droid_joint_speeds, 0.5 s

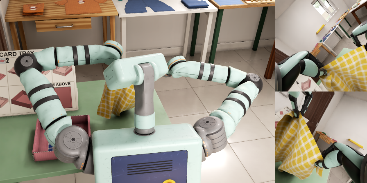R joints 99 77 -60 126 82 -64 90, 543 -90 200, 18 37 -91, 92 27 29, 0, tips 13 33 106, 19 40 105, 2 38 105. L joints 136 61 -81 117 102 -97 114, 532 51 282, 28 -2 -96, -96 9 -28, 0, tips 12 -34 105, 17 -41 105, 3 -40 106. Torso joints 125. Base. Camera -636 157 972, 81 -14 -57, -16 -99 3

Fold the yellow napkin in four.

[0.37, -0.04, -0.04, -0.16, 0.48, -0.47, -0.04, 1.00, 0.000, 0.000, 0.000, 0.000, 0.000, 0.000, 0.000, 0.000, 0.000, 0.01, 0.01, 0.06, -0.15, 0.15, 0.02, -0.23, 1.00, 0.000, 0.000, 0.000, 0.000, 0.000, 0.000, 0.000, 0.000, 0.000, 0.000, 0.000, 0.000, 0.000]
